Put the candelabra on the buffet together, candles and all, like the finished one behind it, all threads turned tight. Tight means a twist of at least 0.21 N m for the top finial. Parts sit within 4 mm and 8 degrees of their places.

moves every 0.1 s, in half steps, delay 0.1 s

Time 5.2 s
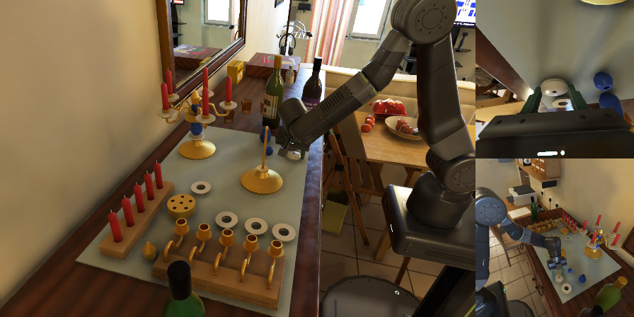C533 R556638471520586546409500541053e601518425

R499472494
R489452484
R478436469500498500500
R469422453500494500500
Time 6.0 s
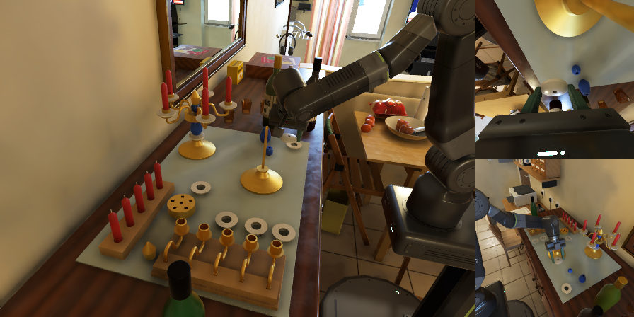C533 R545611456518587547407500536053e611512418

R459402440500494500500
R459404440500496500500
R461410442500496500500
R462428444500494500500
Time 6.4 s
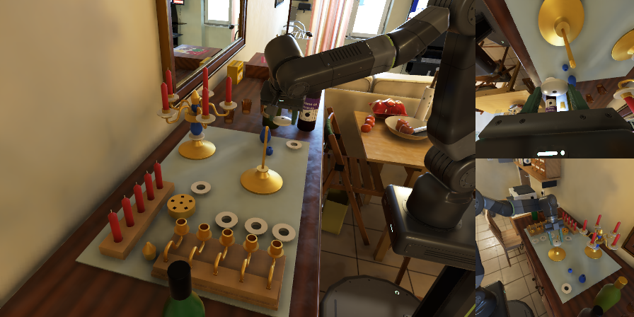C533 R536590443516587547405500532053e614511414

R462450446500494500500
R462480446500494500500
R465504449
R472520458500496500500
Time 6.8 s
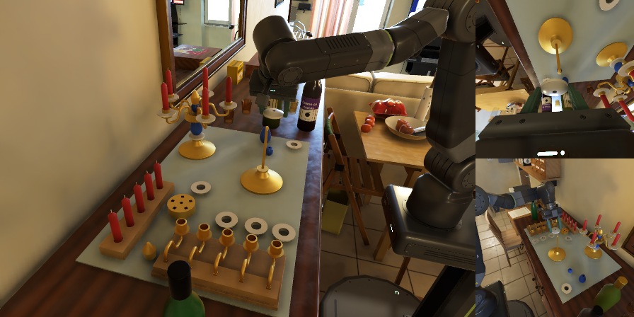C533 R527582431514586548404500528053e610513409

R481522473
R491514485
R497508494
R500502498
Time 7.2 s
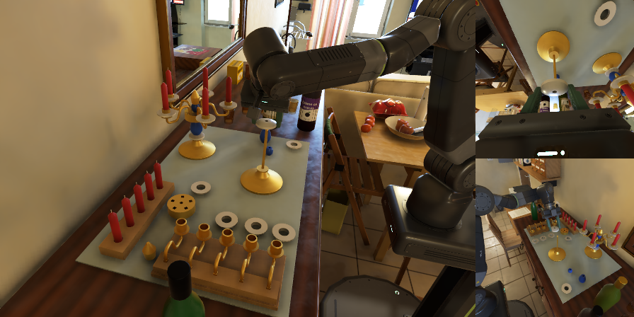C533 R523586425514586548404500527053e605517406

hold
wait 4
R505498503
hold
hold
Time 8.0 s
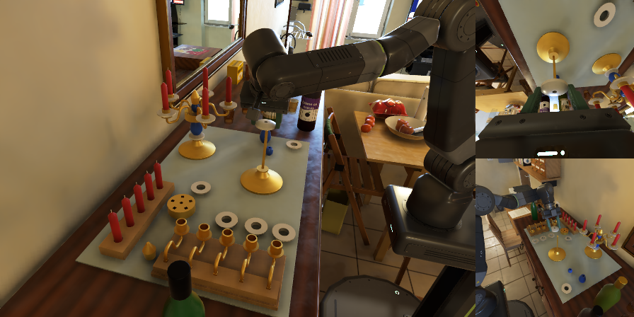C533 R523586425514586548404500527053e604517405

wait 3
R502498502
hold
hold
R504500511
R508500523500498500500
R512502534
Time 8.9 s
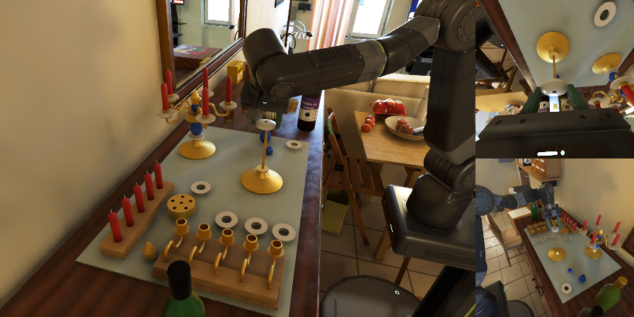C533 R523586426514586548404500527053e604517406

R513502540
R510504535
R508508525
R506510511
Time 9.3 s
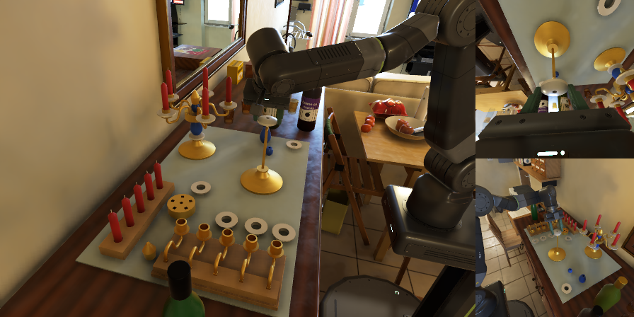C533 R525587433513587548403500526053e606515409

R503512504
R502512500
R502510500
R502508502
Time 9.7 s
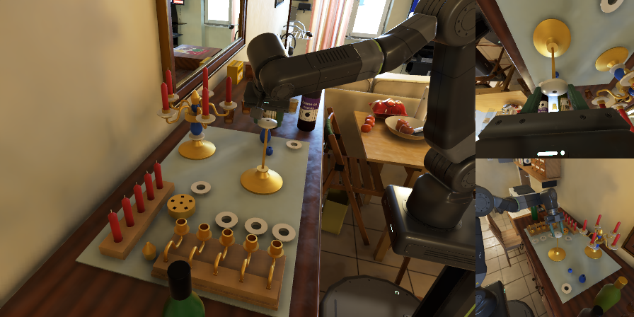C533 R525590435513586548403500526053e606515409

R502506502
hold
hold
hold
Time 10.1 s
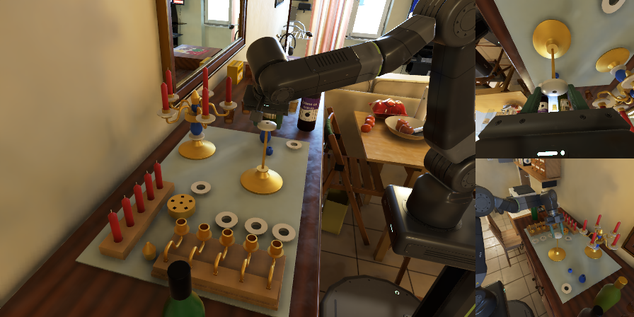C533 R525591435513586548403500526053e606516409

R504510501
R504524501
R502540500
R502554500
R502562502
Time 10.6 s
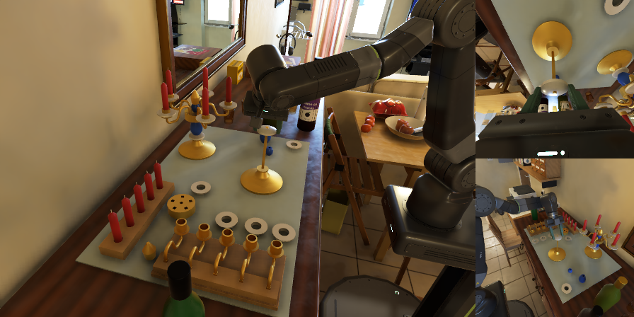C533 R525597435513586548403500526053e604516409

R502562502
R502564502
R502562502
R502560502
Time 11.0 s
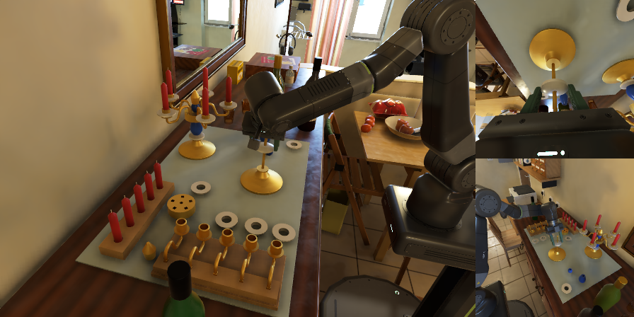C533 R525611435513586549403500526053e599519408

R502554500
R502540500
R502524502
R502512502
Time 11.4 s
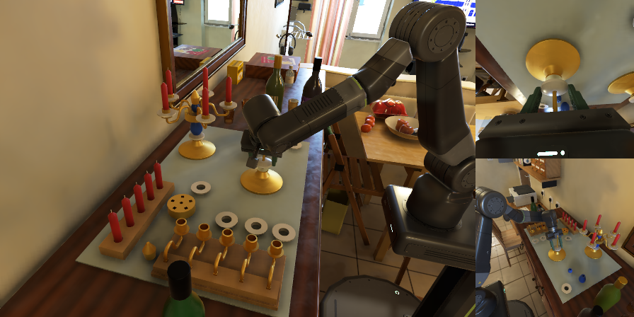C533 R525623435513586549403500526053e595523407

R502508502500500502513
hold
hold
hold
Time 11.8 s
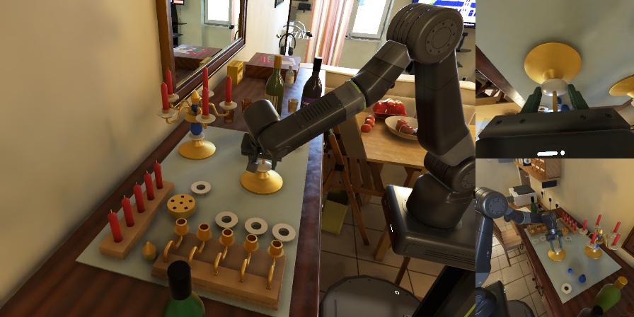C533 R525625435513586549403500526053e594523407

hold
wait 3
R501490494
R499476484
R495456472
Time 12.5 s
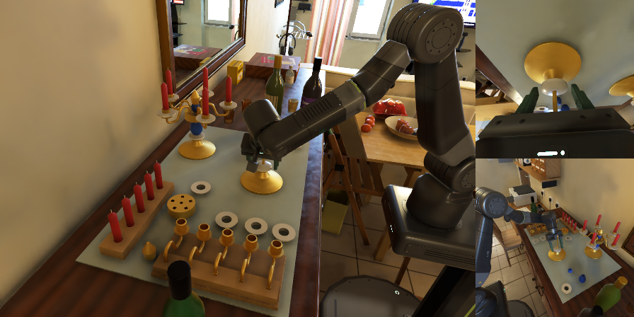C533 R525624434513586549403500526066e594523407

R494442468498498500492
R494436479494498501500
R497440496488498502500
R502448522484498503500
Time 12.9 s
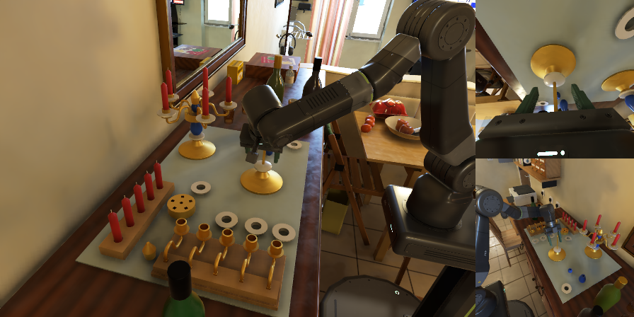C533 R523615429512587548403500525066e598521405

R506458548481496505500
R511470575475494506500
R517482597474494504500
R519494608480494503500
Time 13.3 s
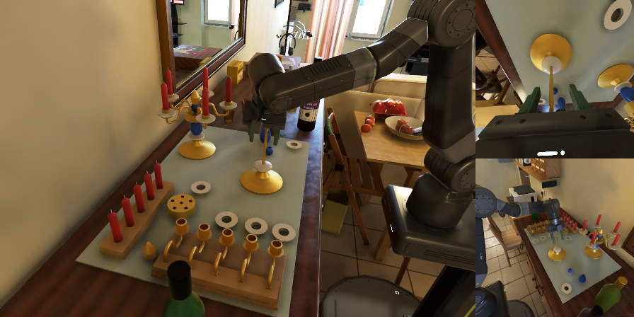C533 R524604438507594534402500522058e605515413

R518506613489494504500
R518518615500494502500
R520528614510494498500
R520538612520494497500
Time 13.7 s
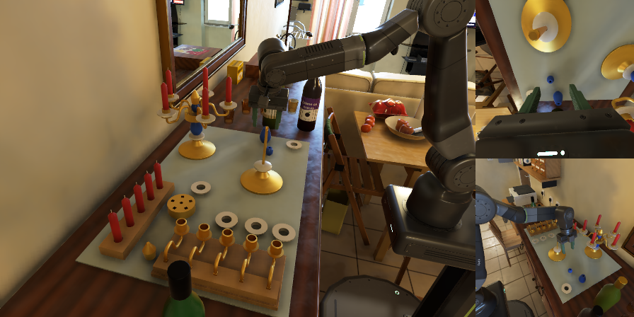C533 R528605462504597525402500517058e608514424

R517544609526494497500
R515542597526494497500
R514536583524494498500
R511526561518496499500
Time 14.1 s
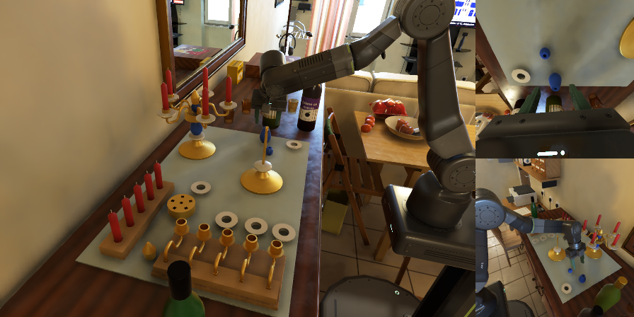C533 R532614486505592540401500513058e603517431

R507518539512498498500
R504510522508498499500
R504504511506500501500
hold
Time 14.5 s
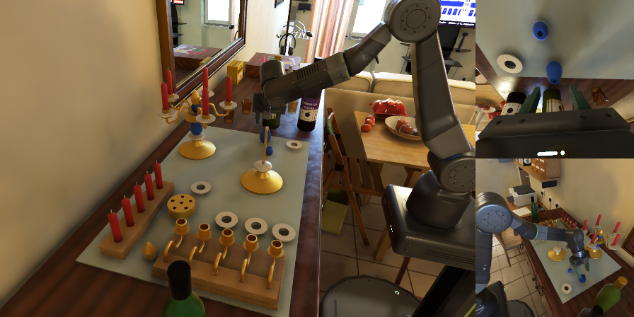C533 R533619496506587548401500511058e600519435

hold
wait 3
R502498498
hold
R500500498
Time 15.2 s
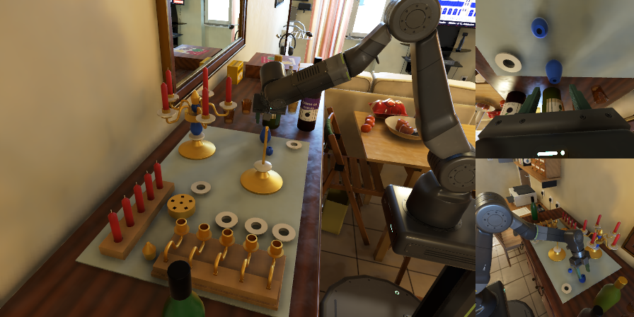C533 R533619496505587550401500511058e600519435

hold
R502498498
hold
hold
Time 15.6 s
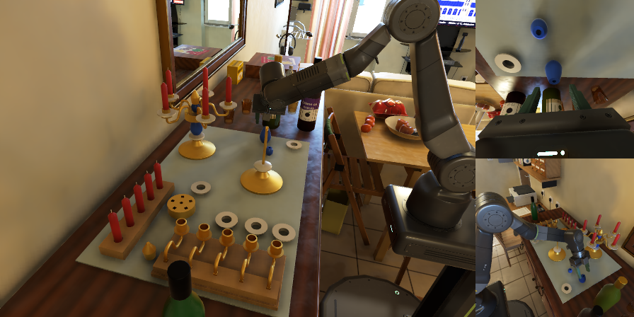C533 R533619496505587550401500511058e600519435

hold
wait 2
R502512502
R500528502
R500548502500500498500
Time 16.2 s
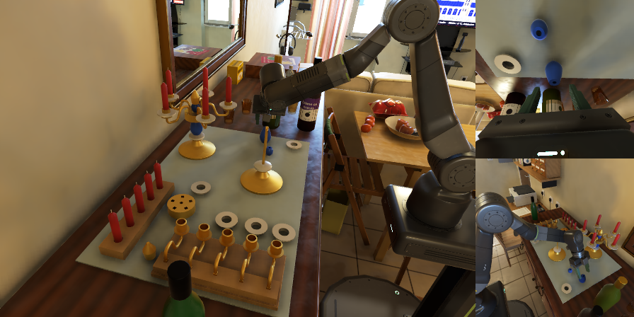C533 R533621496505587550401500511058e600520435

R502558500
R504556499
R502542500
R502526498
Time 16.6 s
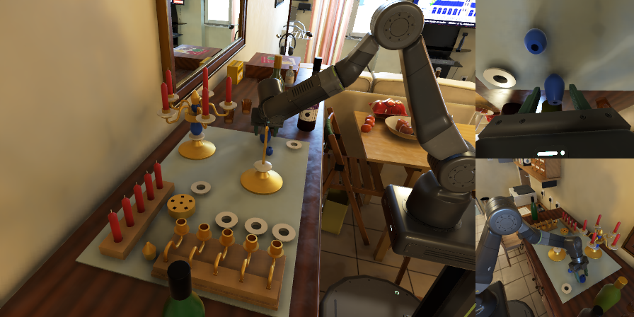C533 R533633496506587550401501511058e594524437

R502512498
R502504500
R502500500
hold
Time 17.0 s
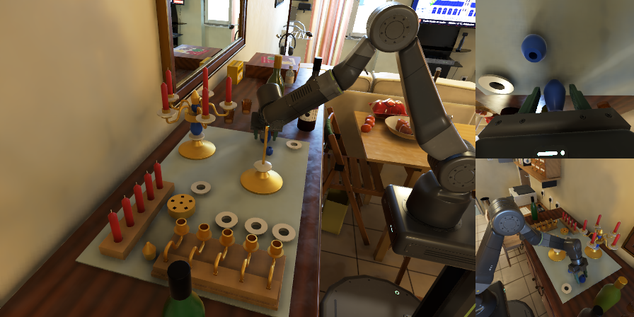C533 R533636496506587550401501511058e592526437

R502498498500500500481
hold
hold
hold
hold
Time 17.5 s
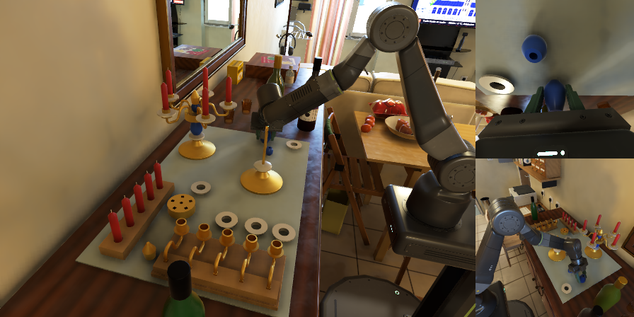C533 R533636496506587550401501511043e592526437

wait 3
R502486498
R501472494500498502500
R500458478500496502500
R501446457500494500500
R497434436500492498500
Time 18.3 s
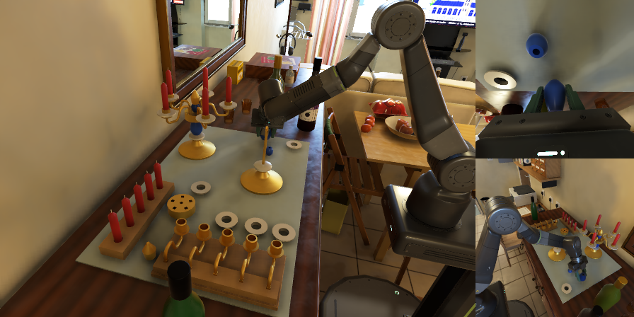C533 R533631494505587550400500510043e595523435

R496424419500490500500
R495420414500490500500
R495418412500490500500
R495418412500490500500
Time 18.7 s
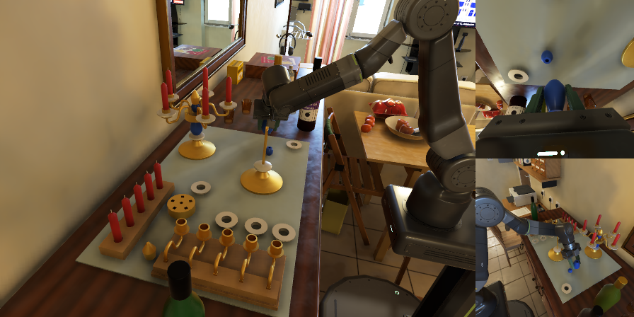C533 R531617480502587550400500503043e605516426

R495418412500490500500
R495418412500488498500
R495418412500488498500
R495420414498490500500
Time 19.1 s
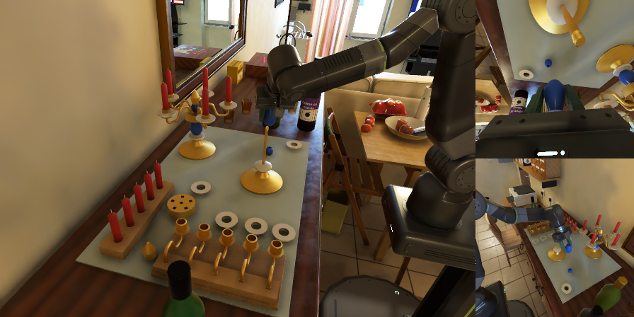C533 R529598459498586550400501494043e614511418

R495422416498490500500
R495438414500490500500
R495460414500490500500
R497482423500490500500
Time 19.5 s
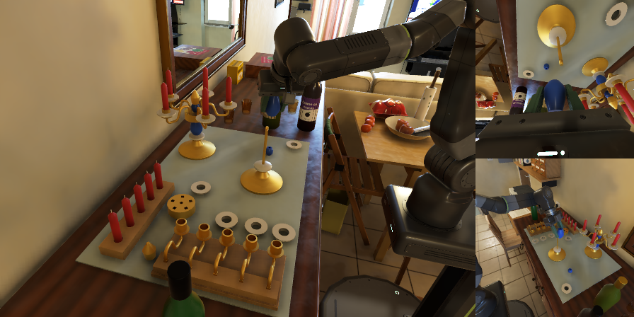C533 R528582439494587550401501486043e620508413

R497496438500492500500
R499512460500494500500
R500522480
R501520494
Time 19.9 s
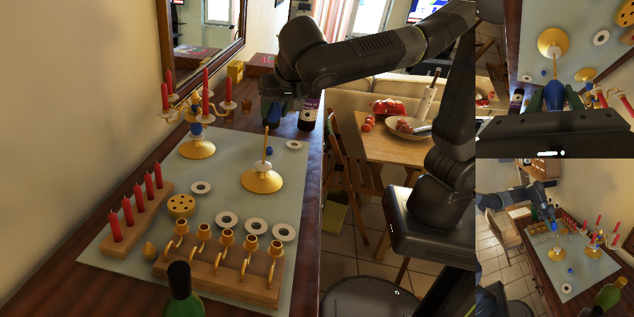C533 R526581425491586549402501480043e620509408

R502512500
hold
hold
hold
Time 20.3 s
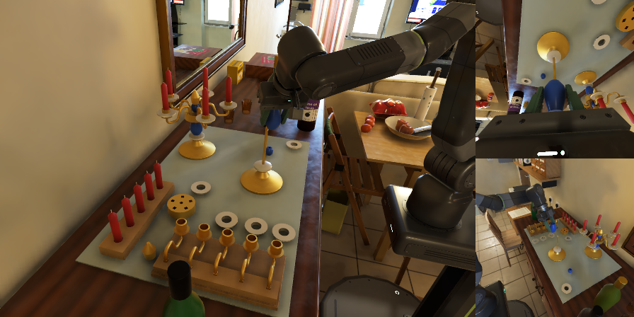C533 R526584424491587549402501480043e620509408

hold
hold
R505498503
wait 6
R498498514
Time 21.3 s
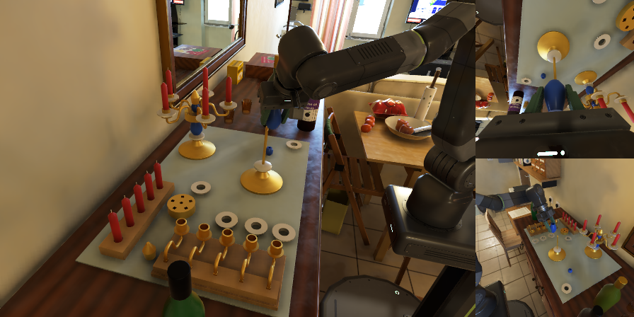C533 R527584425491587549402501480043e620509408

R495500529
R493502540498498500500
R493504540
R497508529
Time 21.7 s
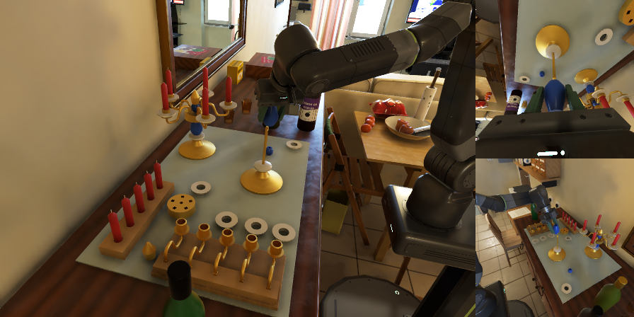C533 R525585431490587548402501479043e619509410

R500512512
R503514504
R502512502
R502510500
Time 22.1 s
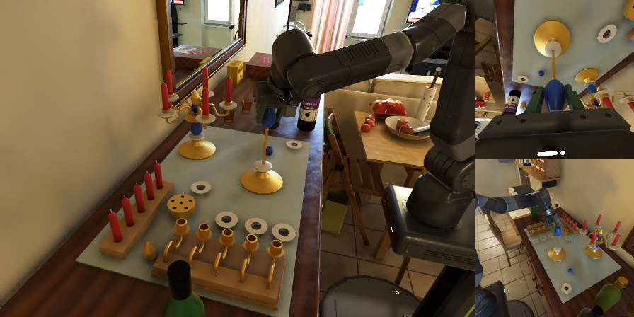C533 R524587434490587548402501479043e618510411

R502506500
R504502501
R504500501
hold
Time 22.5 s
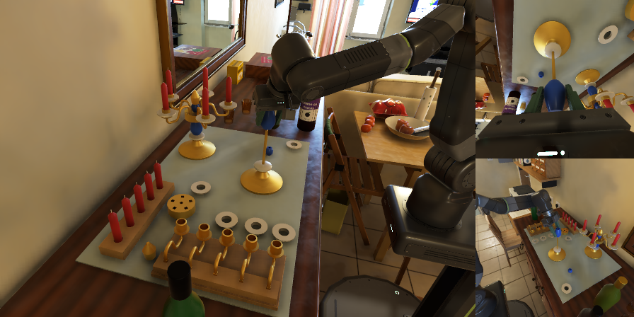C533 R524589434490587548402501479043e617510411

hold
R502512500
R502528502
R502546502
R502558500
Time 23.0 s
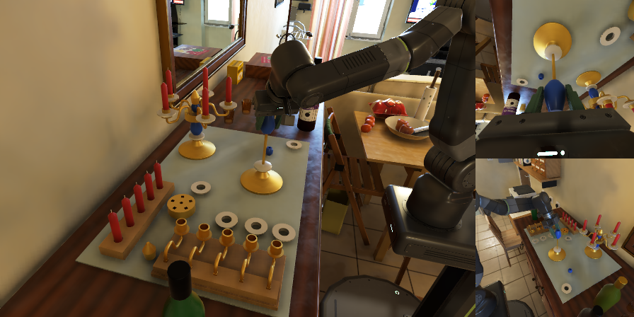C533 R524594434490587548402501479043e616510410

R502566500
R502568502
R502566502
R502562500
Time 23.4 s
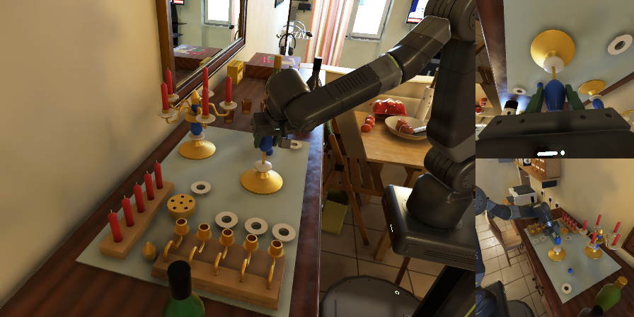C533 R524609434490587549402501479043e611513409

R502548500
R502530502
R502516502
R502508502500500500513
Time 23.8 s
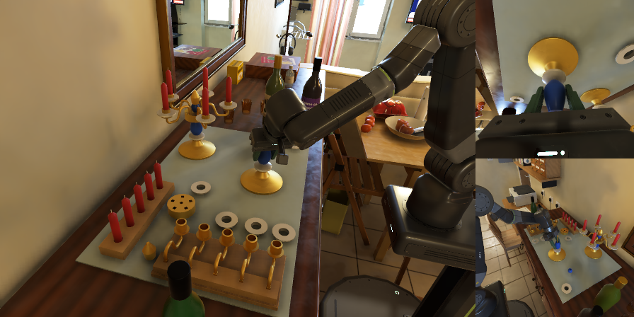C533 R524618434490587548402501479043e606515408

R502504500
hold
hold
hold
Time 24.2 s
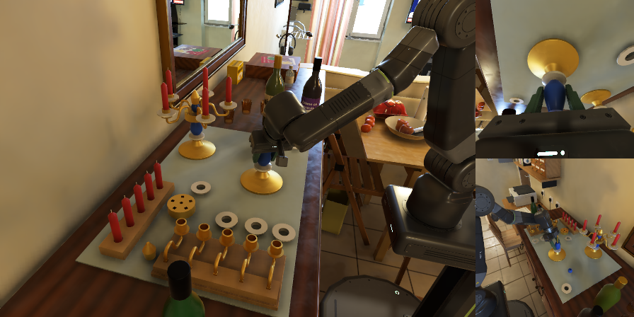C533 R524619434490587549402501479046e605516408

hold
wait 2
R505490495
R506478487
R510460474
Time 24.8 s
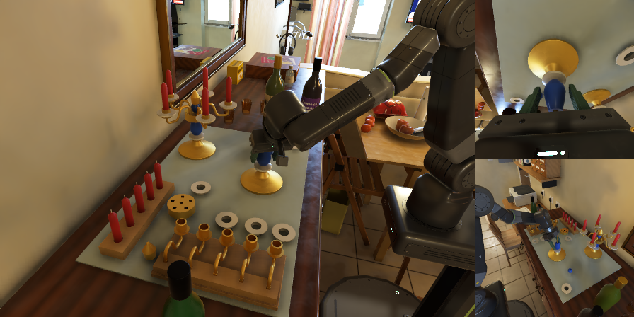C533 R525618433490587548402501479056e606516408

R512446463
R515438461
R520440466
R529450481
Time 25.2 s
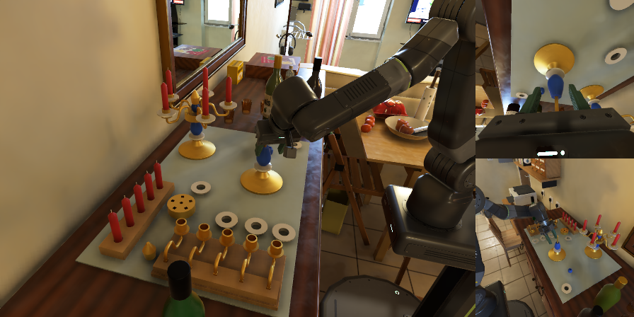C533 R527607425490587549402501479056e612513406

R539464501
R553478523
R561488538
R556496539
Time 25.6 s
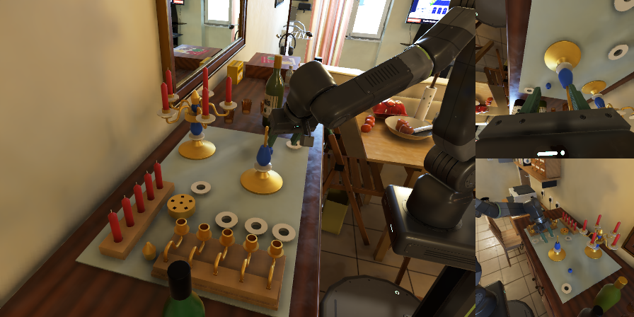C533 R536600426490587549402501479056e622508408

R544506531
R528516520
R514522512
R505518505
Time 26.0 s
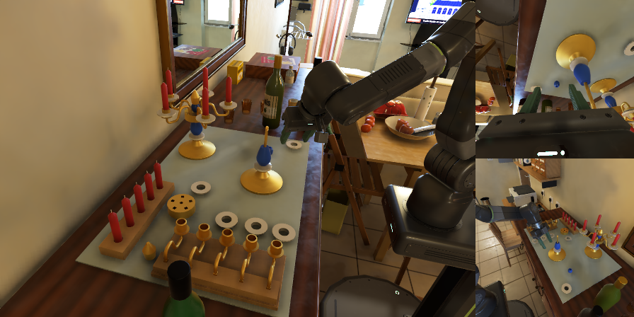C533 R544601432490587548402501479056e629506411

R502510502
hold
R502500500
hold
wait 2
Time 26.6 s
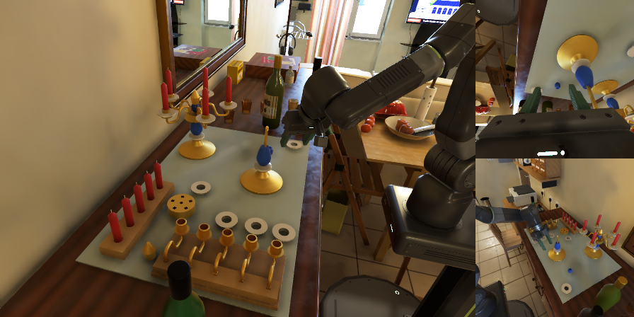C533 R544604432490587549402501479056e628506411

hold
B502506500
B505515500
B508527500
B511537500
B514545500
